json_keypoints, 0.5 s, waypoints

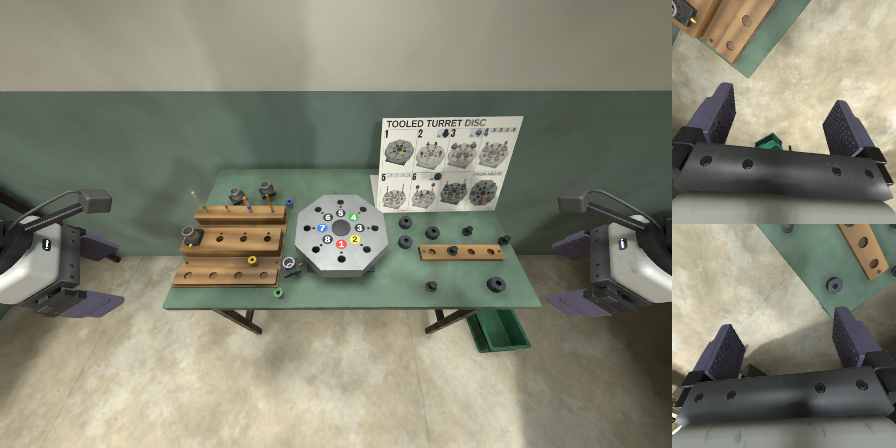R 361 -358 296, 11 17 -98, 84 -54 0, 94. L 361 358 297, 11 -17 -98, -84 -54 0, 94. Base. Head 0 55. Camera 232 0 625, 57 0 -82, 0 -100 0
{"right": {"points": [347.8, -378.5, 413.8, 313.4, -327.2, 296.2, 409.2, -389.0, 296.4]}, "left": {"points": [347.7, 379.1, 413.9, 313.0, 327.3, 296.6, 408.9, 388.9, 296.4]}, "base": [0.0, 0.0, 0.000], "head": [-0.002, 0.968]}

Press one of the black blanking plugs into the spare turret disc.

{"right": {"points": [347.9, -378.3, 413.8, 313.4, -327.0, 296.2, 409.2, -388.8, 296.4]}, "left": {"points": [347.7, 379.3, 414.0, 313.0, 327.5, 296.7, 408.9, 389.1, 296.5]}, "base": [-0.5, 15.9, 0.159], "head": [-0.004, 0.969]}
